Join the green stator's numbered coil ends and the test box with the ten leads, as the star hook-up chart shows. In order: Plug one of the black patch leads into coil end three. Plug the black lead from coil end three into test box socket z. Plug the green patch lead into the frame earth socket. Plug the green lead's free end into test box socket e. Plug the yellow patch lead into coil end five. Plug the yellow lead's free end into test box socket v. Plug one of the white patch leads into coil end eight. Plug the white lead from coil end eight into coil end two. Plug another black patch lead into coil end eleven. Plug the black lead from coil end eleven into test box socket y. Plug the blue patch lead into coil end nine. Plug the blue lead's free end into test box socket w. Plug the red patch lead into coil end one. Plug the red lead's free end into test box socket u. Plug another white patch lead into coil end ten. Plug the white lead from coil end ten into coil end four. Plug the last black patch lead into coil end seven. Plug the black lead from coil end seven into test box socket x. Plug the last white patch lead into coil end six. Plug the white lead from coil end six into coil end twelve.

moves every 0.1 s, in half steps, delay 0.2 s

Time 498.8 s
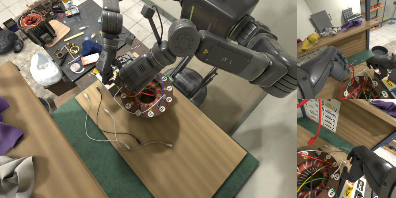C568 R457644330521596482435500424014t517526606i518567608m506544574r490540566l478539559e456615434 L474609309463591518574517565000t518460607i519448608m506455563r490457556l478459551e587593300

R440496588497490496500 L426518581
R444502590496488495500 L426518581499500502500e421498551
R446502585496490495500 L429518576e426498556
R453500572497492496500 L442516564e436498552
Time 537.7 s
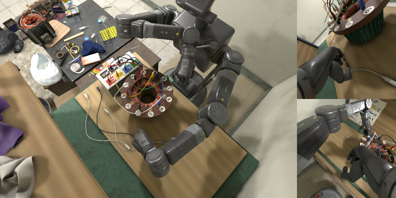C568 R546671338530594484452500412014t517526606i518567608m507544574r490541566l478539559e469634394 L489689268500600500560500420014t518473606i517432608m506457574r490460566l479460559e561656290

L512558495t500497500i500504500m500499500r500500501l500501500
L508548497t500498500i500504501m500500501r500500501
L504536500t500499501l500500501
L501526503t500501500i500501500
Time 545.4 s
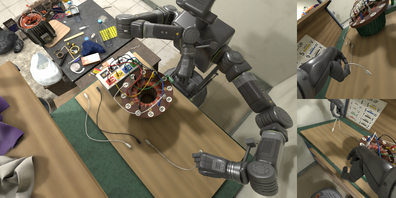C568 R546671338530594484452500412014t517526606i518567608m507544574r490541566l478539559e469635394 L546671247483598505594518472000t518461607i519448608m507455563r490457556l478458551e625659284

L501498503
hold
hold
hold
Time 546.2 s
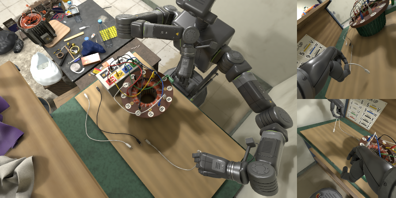C568 R546671338530594484452500412014t517526606i518567608m507544574r490541566l478539559e469635394 L546671247483598505594518472000t518461607i519448608m507455563r490457556l478458551e625659284

hold
R501500503 L501494503
Re503496499 L501488503e494502499
Re504490502 L502480505e491500500
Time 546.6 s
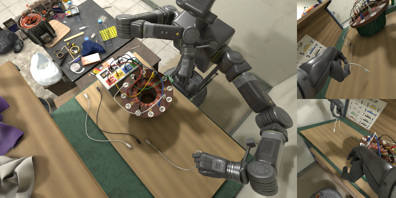C568 R546671338530594484452500412014t517526606i518567608m507544574r490541566l478539559e469635394 L546671247483598505594518472000t518461607i519448608m507455563r490457556l478458551e625659284

Re502486505 L502474505e490496502
R498500504e503486506 L502470505e489488503
Re503486508 L500468504e487482502
R499500502e504480509 L499460502e486474504
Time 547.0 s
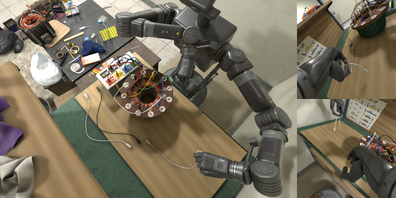C568 R546671338530594484452500412014t517526606i518567608m507544574r490541566l478539559e469633395 L546667247483598505594518472000t518461607i519448608m507455563r490457556l478458551e624659284

Re505482507 L499458502498500499500e484474505
Re507478508 L501454503e486468506
Re507478508 L500454504e486466506
Re505480507 L501456503e484468505
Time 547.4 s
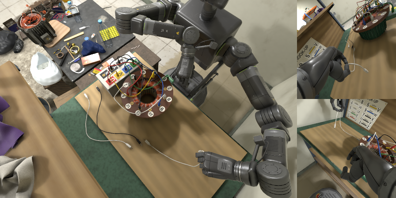C568 R546671338530594484452500412014t517526606i518567608m507544574r490541566l478539559e469629397 L546659247483598504594518472000t518461607i519448608m507455563r490457556l478458551e621654285

Re506482505 L499454502e479470505
Re506480505 L499458502e483468507
Re508478506 L498460504e485466508
Re508476506 L498458504e486462509
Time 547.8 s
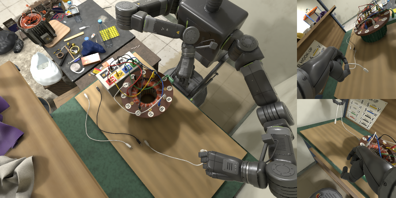C568 R546672338530594484452500412014t517526606i518567608m507544574r490541566l478539559e470625399 L546650247483598504594518472000t518461607i519448608m507455563r490457556l478458551e618647286

R500498504e508476506 L499460502e487462507
Re507480504 L499468502e487468507
R499496502e508480502 L499472502e487474507
Re506484501 L499476502500500500500e488480505
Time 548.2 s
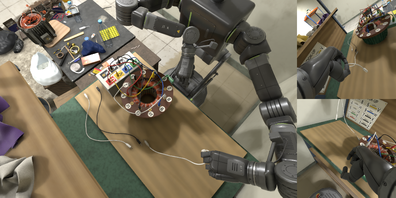C568 R546672338530594484453500412014t517526606i518567608m507544574r490541566l478539559e471620401 L546643247483598504594517472000t518461607i519448608m507455563r490457556l478458551e615640287

Re505490498 L501482503e489488503
L500488504e487498502
Le488502501
hold
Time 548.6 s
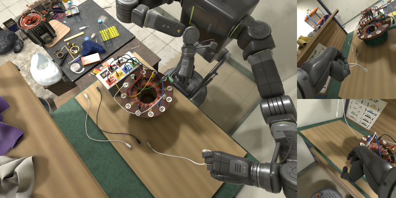C568 R546671338530594484452500412014t517526606i518567608m507544574r490541566l478539559e472616402 L546639247483598505594518472000t518461607i519448608m507455563r490457556l478458551e612636289

hold
L501496503
L501496503500500500500
L503494508
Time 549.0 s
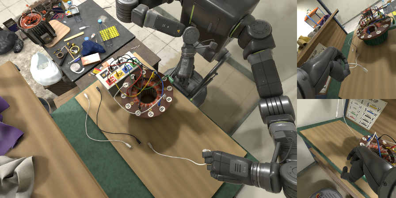C568 R546672338530594484452500412014t517526606i518567608m507544574r490541566l478539559e472616402 L546639247483598505594517472000t518461607i519448608m507455563r490457556l478458551e611636289

L512486533502498505500
L524476562503496508500
L535468588502496513500
L538464604504496514500
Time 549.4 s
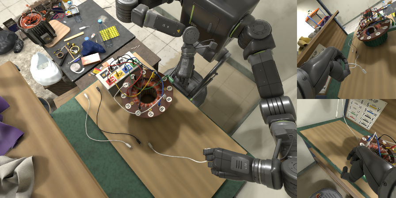C568 R546671338530594484452500412014t517526606i518567608m507544574r490541566l478539559e472616402 L548637253480598505594520474000t518461607i519448608m507455563r490457556l478458551e617639289

L536464612504496514500
L530468615505498512500e597504530
L522472618503498511500
L515478618504498509500
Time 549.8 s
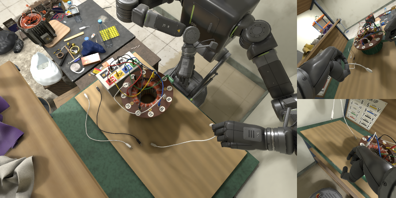C568 R546671338530594484452500412014t517526606i518567608m507544574r490541566l478539559e472616402 L555631274472596506593529477000t518461607i519448608m507455563r490457556l478458551e636643294

L508482619
L501486618503500504500
L496488620
L491490620
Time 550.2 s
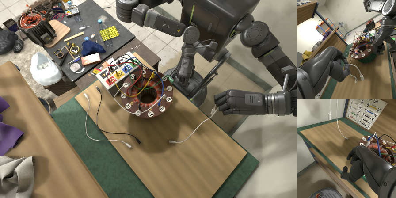C568 R546671338530594484452500412014t517526606i518567608m507544574r490541566l478539559e472616402 L556628298468594507592533478000t518461607i519448608m507455563r490457556l478458551e651639301

L491488617
L492484606e485498490
L492470575e459510474
R499498502 L492458545e441506467
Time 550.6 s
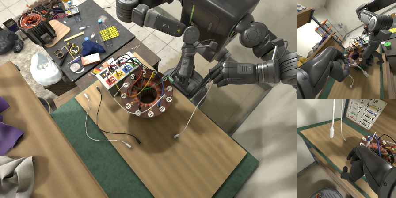C568 R546671338530594484452500412014t517526606i518567608m507544574r490541566l478539559e472616402 L555626321467594507592533478000t518461607i519448608m507455563r490457556l478458551e654635302

L495450522
L497452510
L498458504502500501500
L498464504
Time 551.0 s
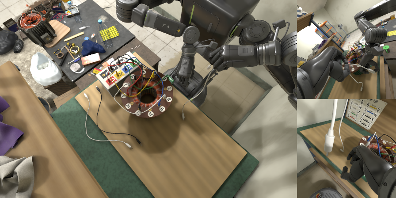C568 R546671338530594484452500412014t517526606i518567608m507544574r490541566l478539559e472616402 L555618327467594508592534478000t518461607i519448608m507455563r490457556l478458551e644636297

L499468502
L499468502
L499470502
L498466504
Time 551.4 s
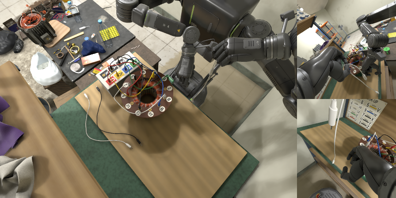C568 R546671338530594484452500412014t517526606i518567608m507544574r490541566l478539559e472616402 L554612327467594508591534478000t518461607i519448608m507455563r490457556l478458551e637634293

L498454504
L499436502
L501418503
L500408504
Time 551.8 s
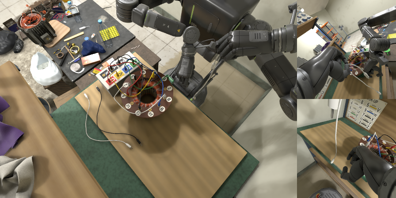C568 R546671338530594484452500412014t517526606i518567608m507544574r490541566l478539559e472616402 L554604327467594508591534478000t518461607i519448608m507455563r490457556l478458551e630630291

L500412504
L498424504
L501450503
hold
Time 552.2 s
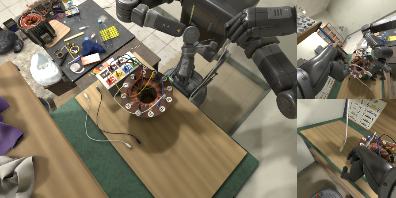C568 R546671338530594484452500412014t517526606i518567608m507544574r490541566l478539559e472616402 L554587327467594508591534478000t518461607i519448608m507455563r490457556l478458551e618619290

L501496503
hold
hold
hold
